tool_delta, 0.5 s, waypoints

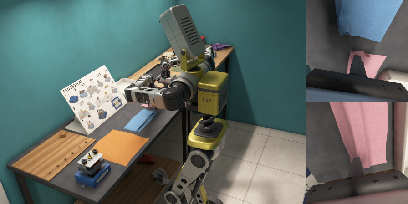R 33 950 1904, 0 100 0, -87 0 49, 0. L -60 949 1735, 11 98 18, -87 0 49, 0. Base. Camera 970, -3 47 88, 100 7 0

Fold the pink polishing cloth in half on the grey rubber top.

R500500505 L501500505500500500501 B500500500
